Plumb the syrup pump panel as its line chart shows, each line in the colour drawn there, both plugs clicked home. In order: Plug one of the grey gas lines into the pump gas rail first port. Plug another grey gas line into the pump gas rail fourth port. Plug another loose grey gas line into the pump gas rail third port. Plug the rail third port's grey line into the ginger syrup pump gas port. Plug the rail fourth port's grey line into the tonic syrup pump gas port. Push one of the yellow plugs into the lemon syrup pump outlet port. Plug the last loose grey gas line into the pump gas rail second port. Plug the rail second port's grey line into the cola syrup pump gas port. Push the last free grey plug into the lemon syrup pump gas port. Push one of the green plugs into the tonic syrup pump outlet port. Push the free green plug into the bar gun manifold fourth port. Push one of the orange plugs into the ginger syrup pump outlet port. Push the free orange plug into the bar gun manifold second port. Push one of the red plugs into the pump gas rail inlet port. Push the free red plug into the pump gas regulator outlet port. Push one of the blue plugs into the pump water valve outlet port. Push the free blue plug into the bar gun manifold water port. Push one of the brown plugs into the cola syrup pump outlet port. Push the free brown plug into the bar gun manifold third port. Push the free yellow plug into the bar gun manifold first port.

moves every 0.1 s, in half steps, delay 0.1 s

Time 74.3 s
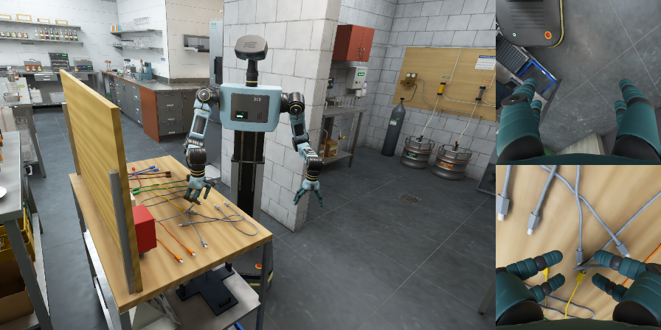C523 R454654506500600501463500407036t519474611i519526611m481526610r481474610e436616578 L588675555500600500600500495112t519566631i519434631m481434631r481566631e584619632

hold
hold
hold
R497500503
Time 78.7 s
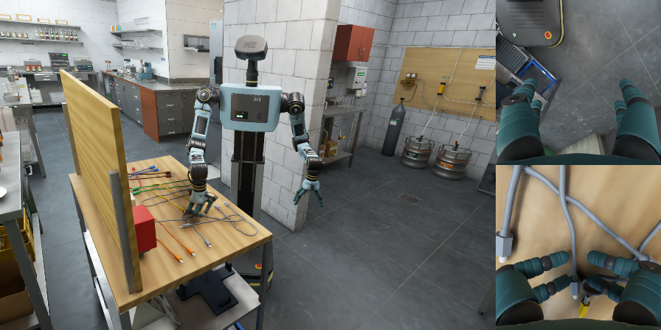C523 R456670504501600499455500411020t519482609i519518609m481519610r481482609e439618580 L588675555500600500600500495112t519566631i519434631m481434631r481566631e584619632

R500510502
R500506500
hold
hold
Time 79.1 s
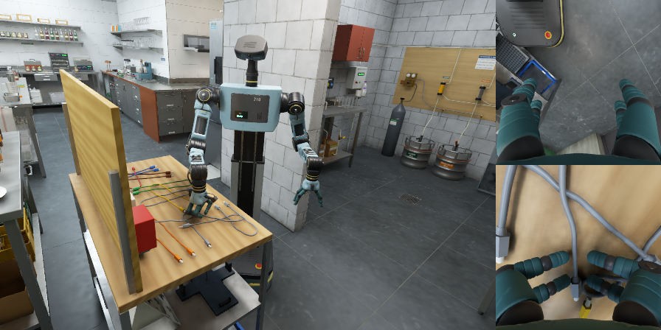C523 R456672505501600499455500411020t519482609i519518609m481518609r481482609e439618580 L588675555500600500600500495112t519566631i519434631m481434631r481566631e584619632

Rm500501501
hold
hold
hold
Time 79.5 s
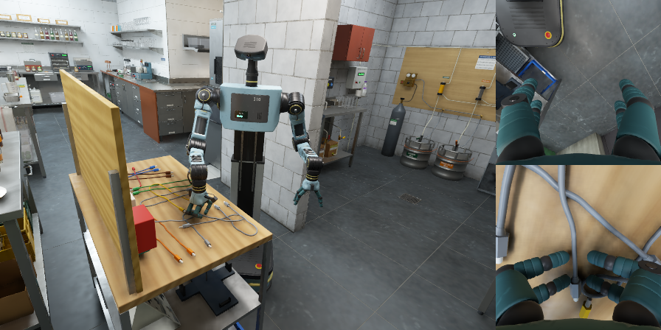C523 R455672505501600499455500411020t519482609i519518609m481518608r481482609e439618580 L588675555500600500600500495112t519566631i519434631m481434631r481566631e584619632

Rm500501502
hold
Rt500505500i500495500m500496501r500505500
hold
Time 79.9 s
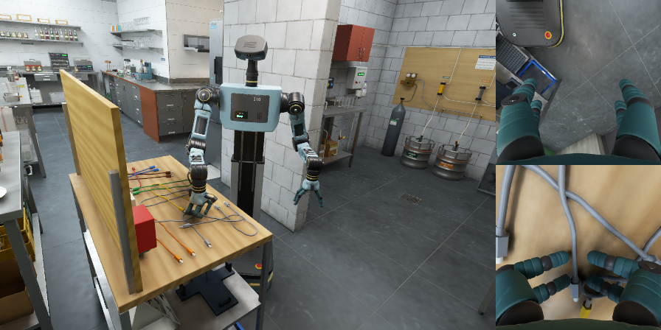C523 R455672505501600499455499411020t519482609i519518609m481518608r481482609e439618580 L588675555500600500600500495112t519566631i519434631m481434631r481566631e584619632

Ri500495500m500496501
R501502504t500505500i500495500m500501500r500498500
Ri500495500
Rt500505500i500495500
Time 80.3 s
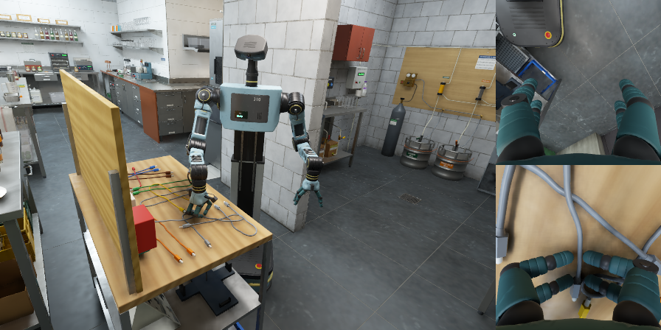C523 R455672505501600499455499411010t519487609i519513609m481516609r481486609e439618580 L588675555500600500600500495112t519566631i519434631m481434631r481566631e584619632

Rt500505500i500495500m500501501
Rt500505500i500495500
Rt500505500i500495500
Rt500505499i500494499
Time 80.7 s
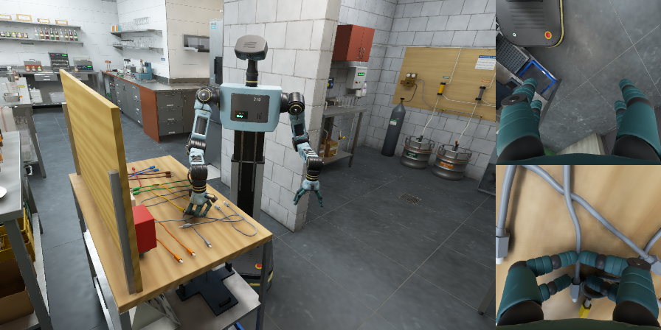C523 R456672505501600499455500410000t519493609i519508610m481518608r481483609e439618580 L588675555500600500600500495112t519566631i519434631m481434631r481566631e584619632

Rt500505496i500493494m500494497r500507496
Rt500510490i500484485m500485490r500516489
Rt500515484i500478476m500478482r500522481
Rt500514486i500479478m500484488r500516487
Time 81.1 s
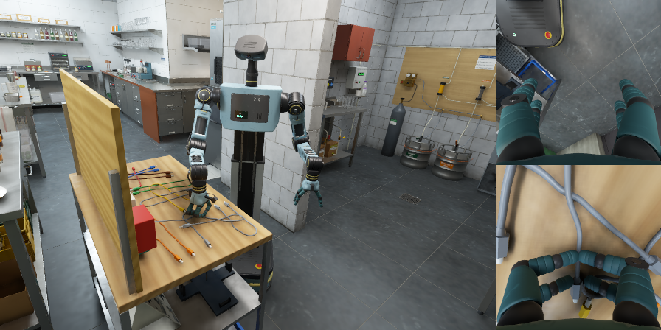C523 R456672505501600499455500410000t519494610i519507610m481512605r481489606e439618580 L588675555500600500600500495112t519566631i519434631m481434631r481566631e584619632

Rt500513489i500481483m500491495r500510494
Rm500496501r500506498
Rm500496499r500507497
R498504501i500480482m500494498r500508496
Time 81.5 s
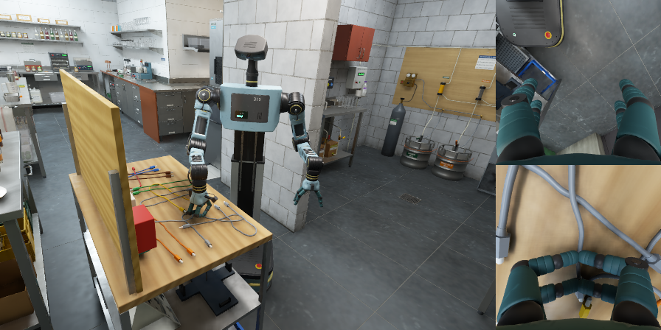C523 R456672505501600499455500411000t519494609i519507610m481505601r481495602e439618580 L588675555500600500600500495112t519566631i519434631m481434631r481566631e584619632

Rt500514488i500479480m500493496r500508494
R498506501r500509494
Rt500515487i500479479m500492495
Ri500478478r500510493
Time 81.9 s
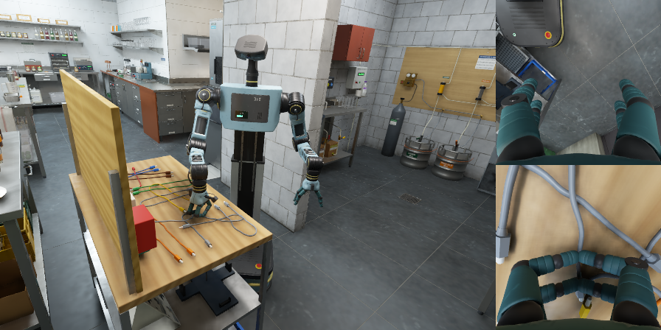C523 R456672505501600499455500411000t519494610i519507610m481505602r481495603e439618580 L588675555500600500600500495112t519566631i519434631m481434631r481566631e584619632

hold
Rt500516486i500477477m500491495
Rt500516485i500477476m500491494r500511492
Ri500476475m500490493r500511491
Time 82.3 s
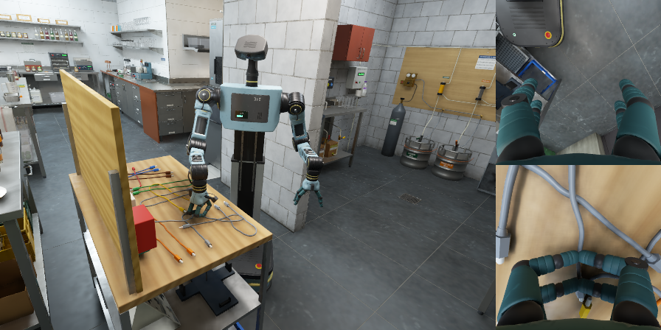C523 R456672505501600499455500411000t519495610i519507610m481505601r481495603e439618580 L588675555500600500600500495112t519566631i519434631m481434631r481566631e584619632

Rt500516484i500476474r500512491
hold
R498500501500500500500
hold
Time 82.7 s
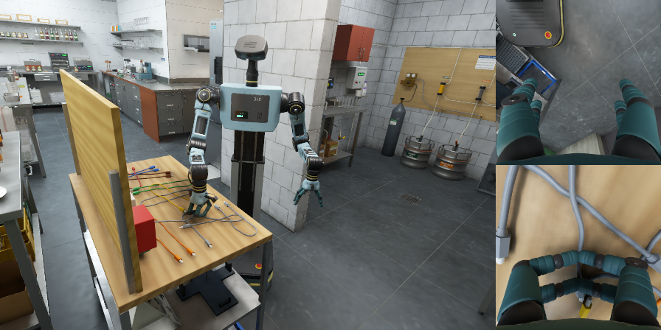C523 R456672505501600499455500411000t519495610i519507610m481505601r481495603e439618580 L588675555500600500600500495112t519566631i519434631m481434631r481566631e584619632

hold
Rt500517484r500512490
hold
R500500502500500500500
